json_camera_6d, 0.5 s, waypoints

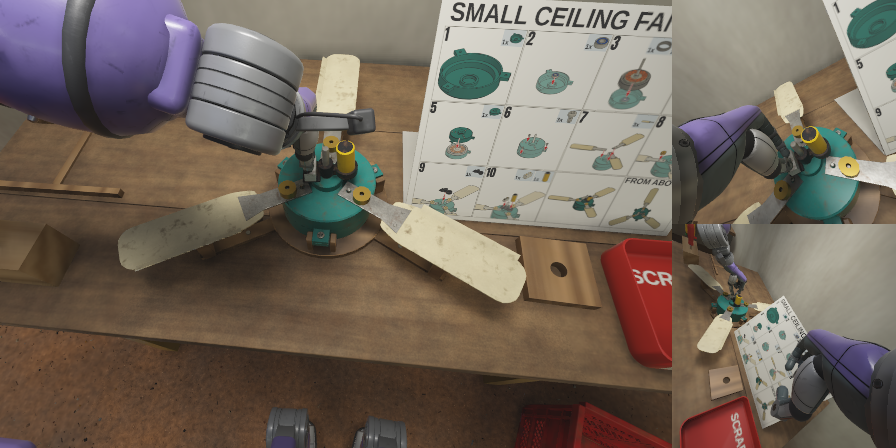R 440 -73 208, 1 48 88, -60 -70 39, 16, tips 17 25 106, 17 69 108, 6 44 74, -10 40 66. L -38 -91 448, 8 47 88, 4 88 -47, 0, tips 13 -38 124, 16 -56 125, 6 -43 75, -10 -41 66. Base. Head 6 61. Camera 470, 0 -48 -88
{"right": {"position": [0.440, -0.073, 0.208], "rotation": [-0.801, 0.528, -0.282, -0.598, -0.702, 0.386], "gripper": 0.016, "thumb": [0.017, 0.025, 0.106], "index": [0.017, 0.069, 0.108], "middle": [0.006, 0.044, 0.074], "ring": [-0.010, 0.040, 0.066]}, "left": {"position": [-0.038, -0.091, 0.448], "rotation": [0.996, -0.069, -0.049, 0.038, 0.879, -0.474], "gripper": 0.000, "thumb": [0.013, -0.038, 0.124], "index": [0.016, -0.056, 0.125], "middle": [0.006, -0.043, 0.075], "ring": [-0.010, -0.041, 0.066]}, "base": [0.000, 0.000, 0.000], "head": [0.097, 1.070]}

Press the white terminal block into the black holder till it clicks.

{"right": {"position": [0.440, -0.074, 0.209], "rotation": [-0.801, 0.527, -0.283, -0.598, -0.702, 0.387], "gripper": 0.016, "thumb": [0.017, 0.025, 0.106], "index": [0.017, 0.069, 0.108], "middle": [0.006, 0.043, 0.074], "ring": [-0.010, 0.040, 0.066]}, "left": {"position": [-0.039, -0.093, 0.443], "rotation": [0.997, -0.066, -0.040, 0.039, 0.876, -0.480], "gripper": 0.013, "thumb": [0.015, -0.025, 0.125], "index": [0.015, -0.070, 0.125], "middle": [0.006, -0.043, 0.074], "ring": [-0.010, -0.041, 0.066]}, "base": [0.000, 0.000, 0.000], "head": [0.098, 1.069]}
